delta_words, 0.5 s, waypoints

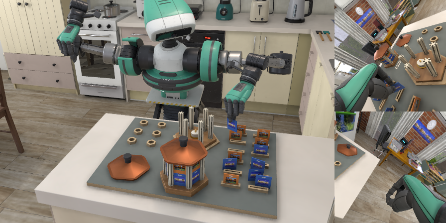R -403 431 1301, 0 100 0, -38 0 -92, 0, tips 13 40 123, 18 51 125, 6 44 68, -10 41 60, -22 40 55. L 216 580 1022, -3 99 -11, 74 10 67, 0, tips 15 -39 125, 16 -52 126, 6 -44 65, -10 -41 59, -22 -41 54. Base. Camera 718, -1 47 88, 100 3 0

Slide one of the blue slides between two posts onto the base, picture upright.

R right 0t502503500i500498500m500500499r500500500l500500500 L left 58 up 54 away 61 tipnear 3 cw 19 tipright 2 open 1t501492497i501507498m500499500r500499500l500500500 B500500500
